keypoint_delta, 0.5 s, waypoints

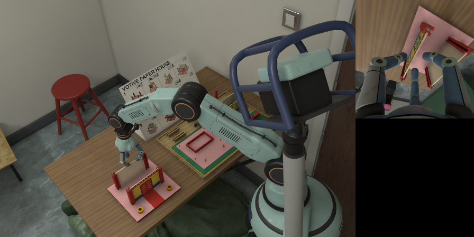R -325 1238 1051, -2 100 -1, 58 1 -82, 39, tips 0 -27 147, 24 14 147, -23 14 146. Base. Camera 1376, -7 69 72, 100 10 0

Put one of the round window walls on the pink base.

R570469575540499521465500491t500499500i501501500m500500500 B500500500
